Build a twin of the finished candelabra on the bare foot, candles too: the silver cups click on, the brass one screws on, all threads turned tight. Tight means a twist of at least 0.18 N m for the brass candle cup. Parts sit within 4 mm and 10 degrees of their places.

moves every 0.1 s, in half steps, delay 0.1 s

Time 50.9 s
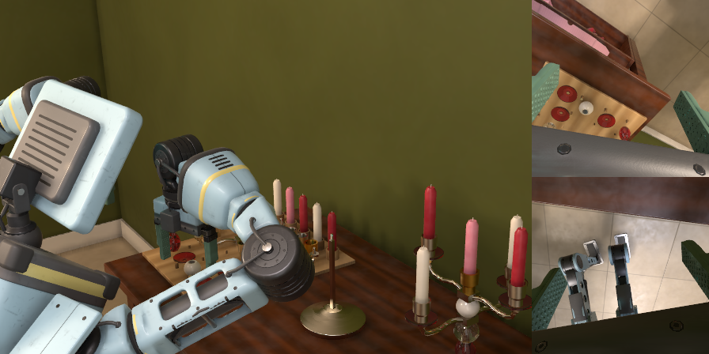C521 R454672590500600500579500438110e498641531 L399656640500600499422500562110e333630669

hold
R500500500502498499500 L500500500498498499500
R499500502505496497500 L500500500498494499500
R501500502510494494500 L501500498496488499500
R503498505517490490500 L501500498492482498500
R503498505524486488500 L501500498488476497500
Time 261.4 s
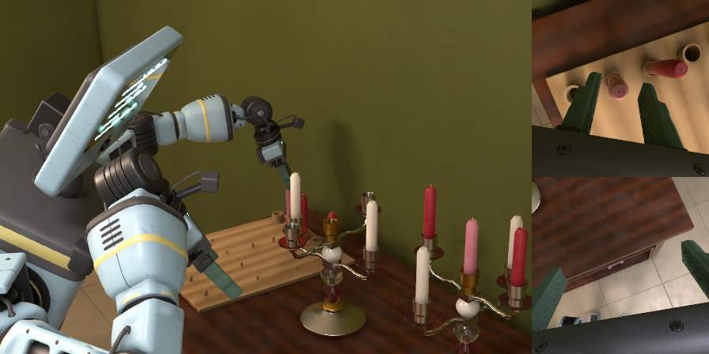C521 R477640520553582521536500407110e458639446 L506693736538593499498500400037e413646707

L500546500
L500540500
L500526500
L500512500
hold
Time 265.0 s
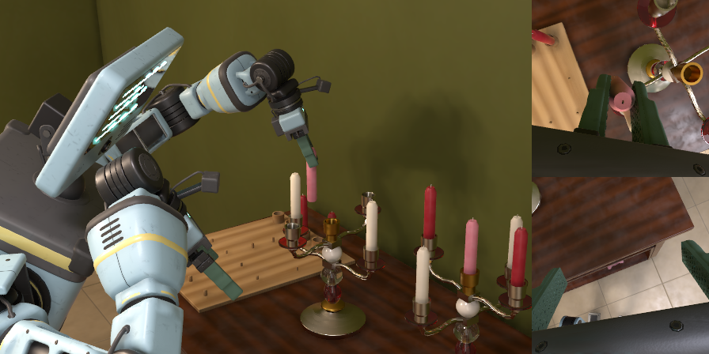C521 R477640520553582521536500407110e458639446 L517644646537593500498500400020e442624690

L514476404499500498500
L513482416
L509498446
L503514476
L499516496
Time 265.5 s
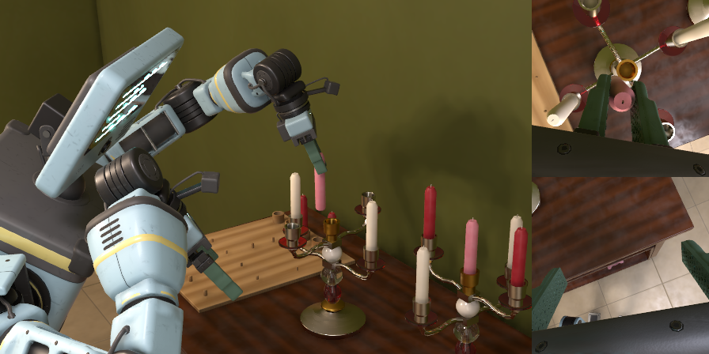C521 R477640520553582521536500407110e458639446 L520641628538593499499500400020e450620681

L500506500
hold
hold
L510502493
L520504487
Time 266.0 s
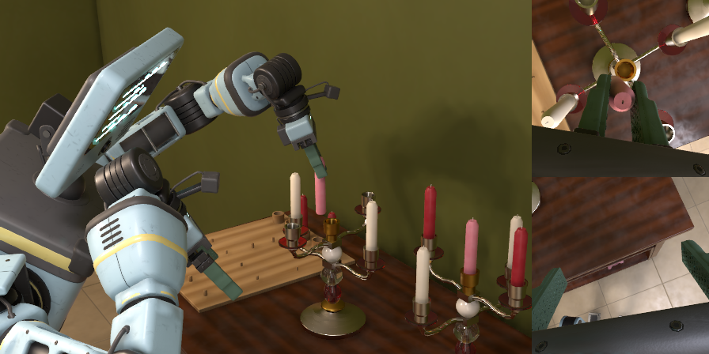C521 R477640520553582521536500407110e458639446 L520642627538593499498500400020e451621681

L526510482502500501500
L524516482
L515520490
L505520497
L500520500
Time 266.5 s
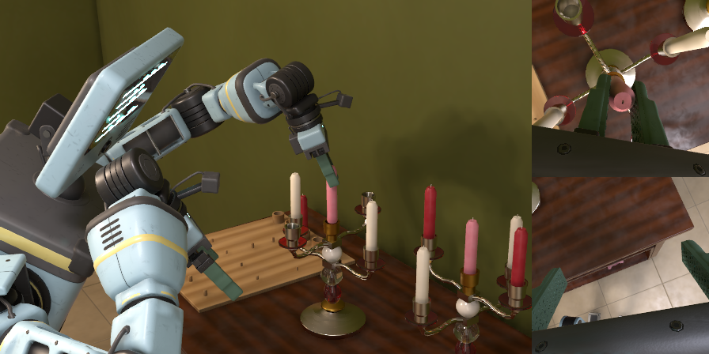C521 R477640520553582521536500407110e458639446 L526646624537593500498500400020e455622677

L500522500e496506507
L500522500e496504507
L500516500
L500510500
hold
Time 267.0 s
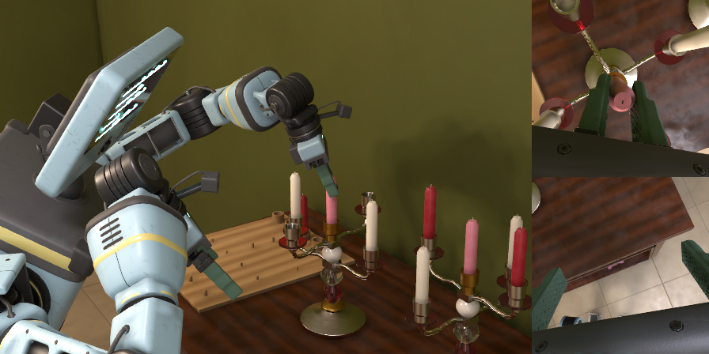C521 R477640520553582521536500407110e458639446 L525652624537593500498500400020e454623678

hold
L502500499500500500517
hold
hold
hold
L498494501
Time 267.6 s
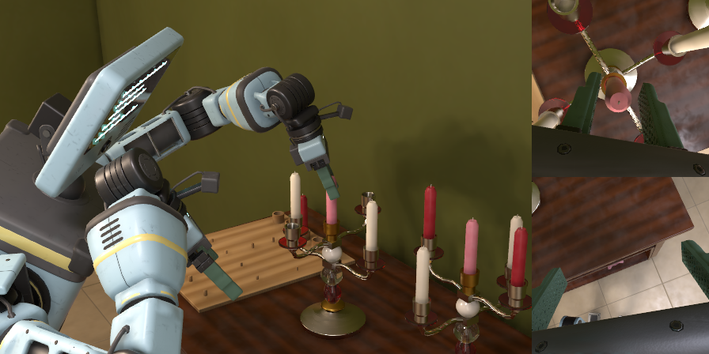C521 R477640520553582521536500407110e458639446 L526652624537593500498501400037e454623678

L498482501
L501460504
L502434509
L501430525
L502446551
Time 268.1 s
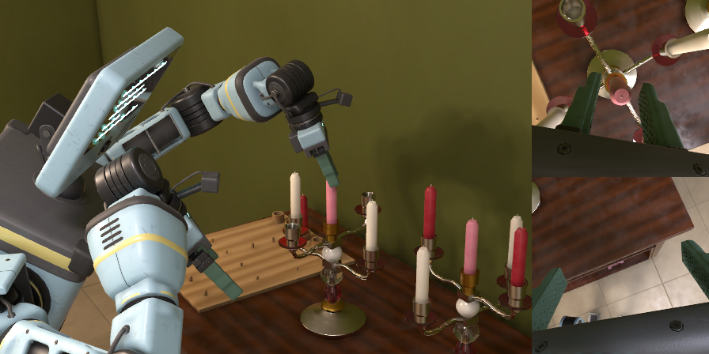C521 R477640520553582521536500407110e458639446 L526643625537593500498500400037e454620677

L505484572
L505532578
L505566578
L505574578e466542548
L505574578e465534542
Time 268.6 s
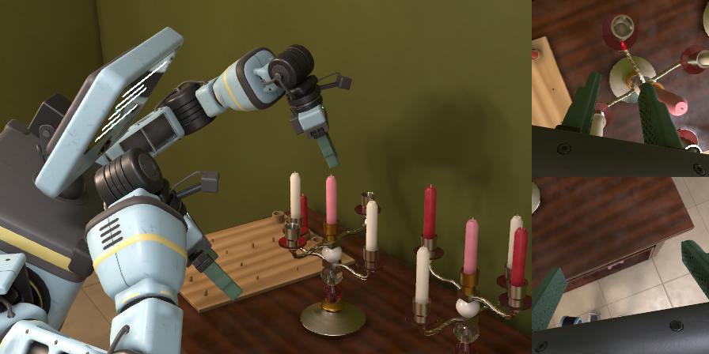C521 R477640520553582521536500407110e458639446 L527643643537593500498500400037e448623684

L505574578
L505572578
L506572576498500501500
L506572576
L505572578500500500500
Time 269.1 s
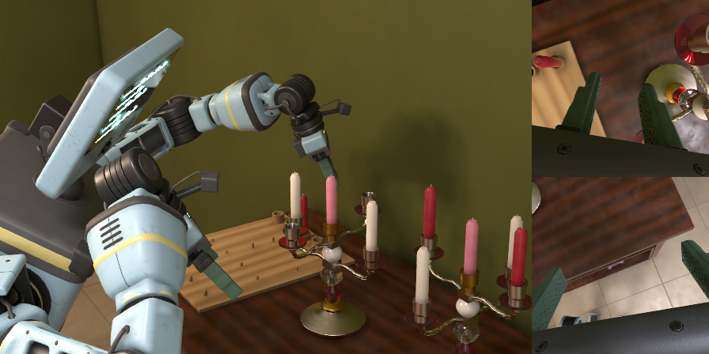C521 R477640520553582521536500407110e458639446 L529663664537593499498500400037e440634694

L503572578
L503572578
L504568574
L504562568
L503550555
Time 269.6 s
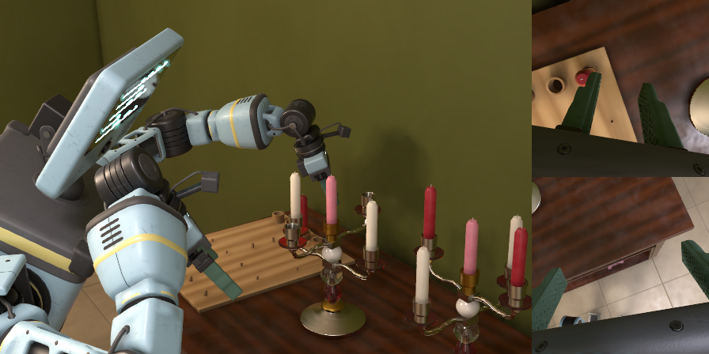C521 R477640520553582521536500407110e458639446 L530683685537593499498499400037e434642699

L502532536
L501516519
L500506506
hold
hold
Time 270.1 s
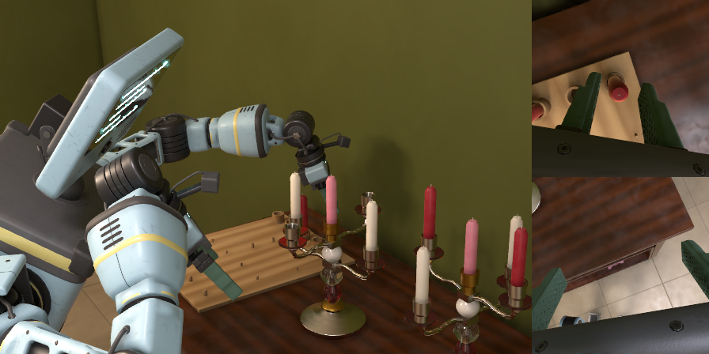C521 R477640520553582521536500407110e458639446 L531691694537593499498500400037e433645700

L498512499
L497526497e499500502
L497540497
L499546498
L498542499
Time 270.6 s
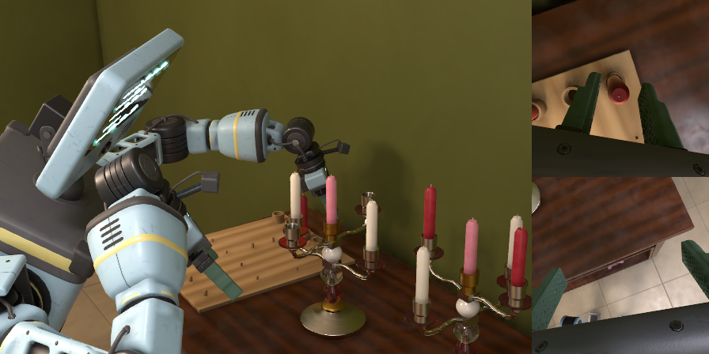C521 R477640520553582521536500407110e458639446 L530696694537593499499500400037e432646700

L500526500
hold
L500502500
L500500500500500500475
hold
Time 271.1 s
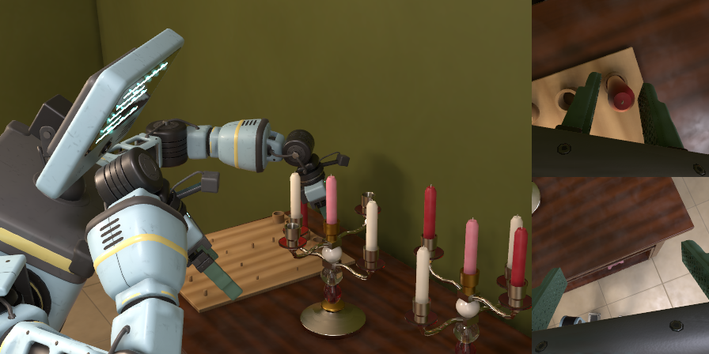C521 R477640520553582521536500407110e458639446 L530703694537593499499500400037e432648700

hold
hold
hold
hold
L500488500e502488499
L500470500
